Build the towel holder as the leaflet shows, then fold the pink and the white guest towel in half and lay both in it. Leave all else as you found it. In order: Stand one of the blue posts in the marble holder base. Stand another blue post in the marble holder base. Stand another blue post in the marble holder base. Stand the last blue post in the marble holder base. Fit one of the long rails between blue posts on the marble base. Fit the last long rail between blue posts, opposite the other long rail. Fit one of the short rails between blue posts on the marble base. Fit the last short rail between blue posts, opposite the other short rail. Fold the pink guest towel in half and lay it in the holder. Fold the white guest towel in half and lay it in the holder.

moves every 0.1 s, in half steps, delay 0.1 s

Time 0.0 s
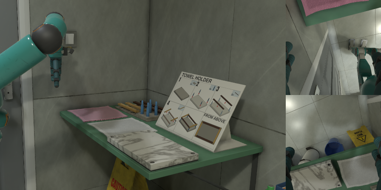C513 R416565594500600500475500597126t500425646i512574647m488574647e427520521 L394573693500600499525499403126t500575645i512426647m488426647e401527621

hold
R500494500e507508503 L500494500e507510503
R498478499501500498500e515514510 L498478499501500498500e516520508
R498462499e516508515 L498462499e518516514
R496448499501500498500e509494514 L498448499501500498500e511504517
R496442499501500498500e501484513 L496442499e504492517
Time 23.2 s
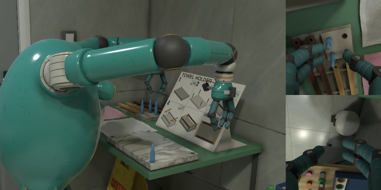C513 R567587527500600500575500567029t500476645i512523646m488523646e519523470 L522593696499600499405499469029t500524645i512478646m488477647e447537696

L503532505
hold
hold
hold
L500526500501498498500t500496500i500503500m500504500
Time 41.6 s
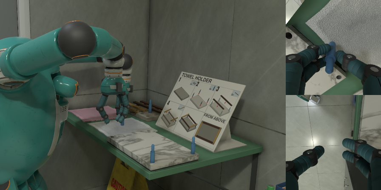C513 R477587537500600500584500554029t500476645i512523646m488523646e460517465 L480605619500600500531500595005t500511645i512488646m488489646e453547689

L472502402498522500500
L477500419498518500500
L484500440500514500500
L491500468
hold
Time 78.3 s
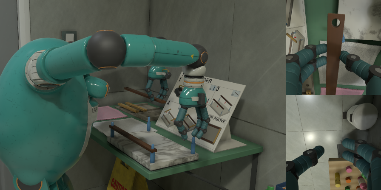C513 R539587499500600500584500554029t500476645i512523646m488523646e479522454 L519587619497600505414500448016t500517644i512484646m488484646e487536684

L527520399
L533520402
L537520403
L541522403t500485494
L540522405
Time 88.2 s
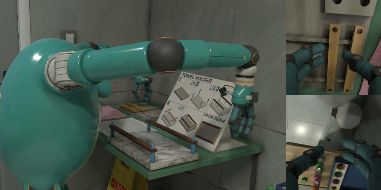C513 R579587509500600500569500572029t500476645i512523646m488523646e515525469 L504611728500600500417500445028t500523645i512478647m488478646e433543705

hold
L499502502500502500500
L491516511500504500500
L483534519500504500500
L486544518500504500500
L493544512
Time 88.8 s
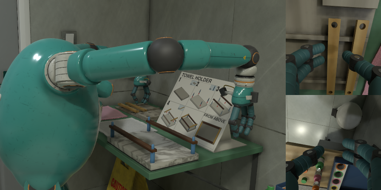C513 R579587509500600500569500572029t500476645i512523646m488523646e515525469 L502617731500600500415500447028t500523645i512478647m488478646e432546705

L496538505
L500530500
L500516500
hold
hold
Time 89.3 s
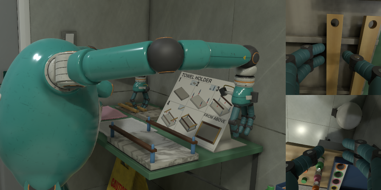C513 R579587509500600500569500572029t500476645i512523646m488523646e515525469 L501623731500600500415500448028t500523645i512478647m488478646e433549705

Lt500497500i500504500m500503500
Lt500496500i500505500m500504500
Lt500496500i500505500
Lt500496500i500505500m500504500
Lt500496500m500504500
Lt500499500i500501500m500499500
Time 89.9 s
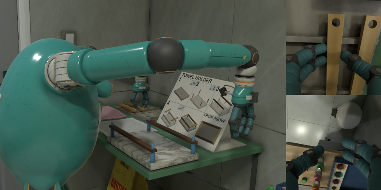C513 R579587509500600500569500572029t500476645i512523646m488523646e515525469 L501623731500600500415500447019t500519645i512483647m488482646e433549705

Lt500492497i500507497m500505498
Lt500485494i500512495m500510496
Lt500483492i500514494m500513495
Lt500484493i500513495m500512496
Li500514495
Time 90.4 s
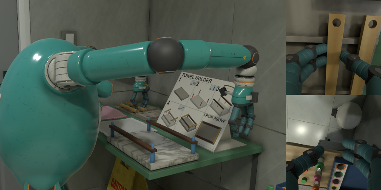C513 R579587509500600500569500572029t500476645i512523646m488523646e515525469 L501623731500600500415500447016t500517645i512484646m488483646e433549705

Lm500512496
hold
L500496500
L502472496502500501500
L502448490
L499442471502506501500
L498454449500514500500e481466505
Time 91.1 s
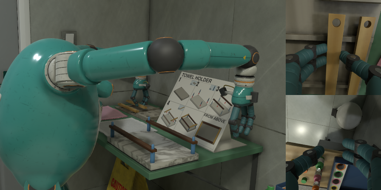C513 R579587509500600500569500572029t500476645i512523646m488523646e515525469 L502616730500600501415500448016t500517645i512484646m488483646e430545705

L499470426499520502500
L500482409499522502500
L499488400500524500500
L497488394498526499500
L498488393497526501500
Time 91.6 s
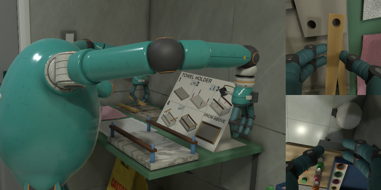C513 R579587509500600500569500572029t500476645i512523646m488523646e515525469 L501609707500600502406501466016t500517645i512484646m488483646e426539706

L498488393499526502500
L500488393499526502500
L500488393497526501500e526498496
L501488392498526499500
L500488393500526500500
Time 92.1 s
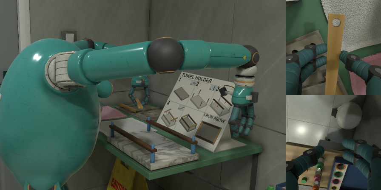C513 R579587509500600500569500572029t500476645i512523646m488523646e515525469 L500606678500600502400500490016t500517645i512484646m488483646e432539705

L502488392499526502500
L504488393497526501500
L505488391497526501500
L506488394500526500500
L509488393500528500500e579508462
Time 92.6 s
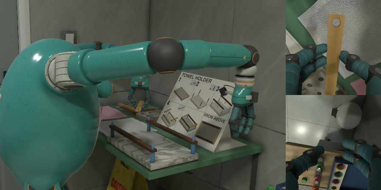C513 R579587509500600500569500572029t500476645i512523646m488523646e515525469 L501602649500600502401500514016t500517645i512484646m488483646e449544700

L511488394497528501500
L511488394497526501500
L511490394500526500500
L514488395500526500500
L517486394498526499500
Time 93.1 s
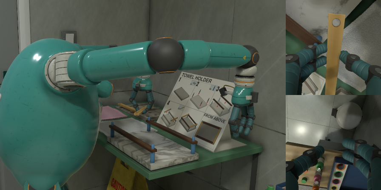C513 R579587509500600500569500572029t500476645i512523646m488523646e515525469 L503599620501600502408500539016t500517645i512484646m488483646e471546684

L517486394498526499500
L518488392500526500500
L520488393500526500500
L521488396498526499500
L521486396498526499500e543484405
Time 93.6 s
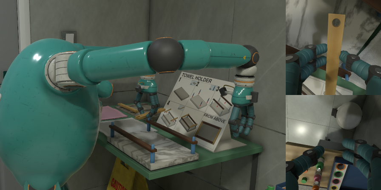C513 R579587509500600500569500572029t500476645i512523646m488523646e515525469 L508596591500600501420500560016t500517645i512484646m488483646e488545660

L521488396498526499500
L521488396498526499500
L521488396498526499500
L522486398499526497500
L521490405499524497500
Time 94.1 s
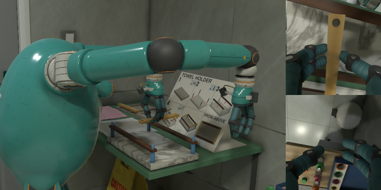C513 R579587509500600500569500572029t500476645i512523646m488523646e515525469 L513592563500600501437500578016t500517645i512484646m488483646e496542633

L516506416498522499500
L514522432498518499500
L508538460499510497500
L503546482
L502532496500500500500
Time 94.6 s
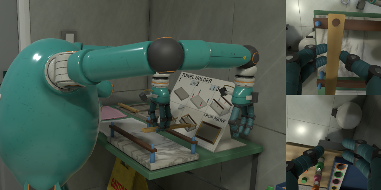C513 R579587509500600500569500572029t500476645i512523646m488523646e515525469 L517598545501600501450500587016t500517645i512484646m488483646e496545617

hold
hold
hold
L514502487499498497500
L528506475499496497500
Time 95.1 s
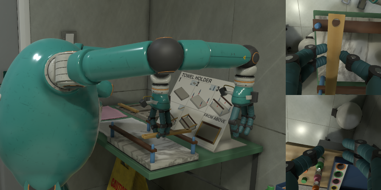C513 R579587509500600500569500572029t500476645i512523646m488523646e515525469 L518600544502600500449501586016t500517645i512484646m488483646e495545616

L528510475501496498500
L521510481501498498500
L513512490
L505516498
L500520500e500504500
